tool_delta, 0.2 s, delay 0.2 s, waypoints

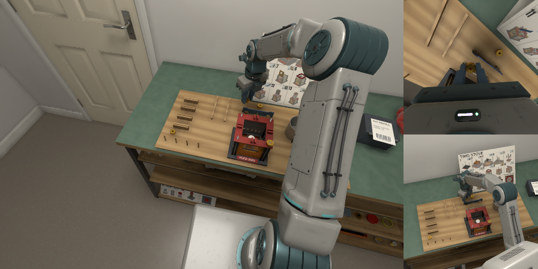R 193 596 611, 0 100 0, 88 0 47, 24. Camera 710, 0 81 58, 100 0 0

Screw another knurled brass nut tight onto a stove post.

R483481480500500429493
